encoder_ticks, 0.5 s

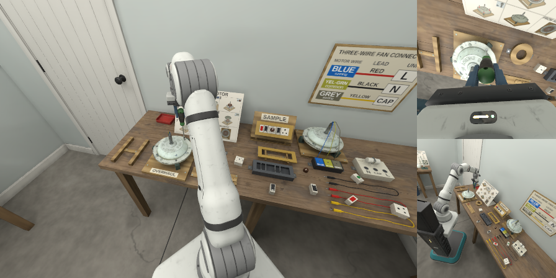R joints 17 35 76 0 69 12, 653 -185 224, 1 0 -100, -49 -87 -1, 31. Torso joints 466. Base. Head -35 43. Camera -8 102 706, 60 -42 -68, -57 -82 0
2246,2447,2911,2051,2830,2186,31,466,0,0,2048,1652,2533

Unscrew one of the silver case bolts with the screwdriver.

2247,2448,2909,2052,2828,2970,22,466,0,0,2048,1652,2533
